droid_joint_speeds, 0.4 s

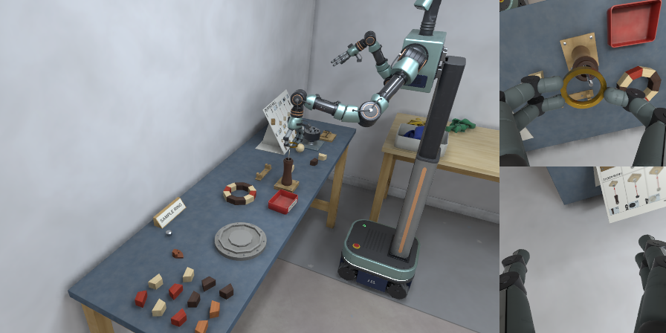R joints 18 25 136 26 -104 -59, 531 -276 456, 72 4 -70, 11 98 17, 126, tips 0 -75 146, 12 74 147, -12 74 147. L joints 21 44 77 37 -100 -115, 494 552 240, 2 9 -100, 25 96 9, 43, tips 0 32 130, 12 -28 131, -12 -27 131. Torso joints 945. Base. Camera -44 2045 1028, 40 -77 -50, -88 -47 2

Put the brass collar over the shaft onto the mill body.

[-0.01, 0.01, 0.02, 0.01, 0.00, 0.01, 0.00, 0.000, 0.000, 0.000, 0.000, 0.000, 0.000, 0.000, 0.000, 0.000, 0.06, -0.18, -0.44, -0.20, 0.34, -0.20, 0.78, 0.000, 0.000, 0.000, 0.000, 0.000, 0.000, 0.000, 0.000, 0.000, 0.000, 0.000, 0.000, 0.000]
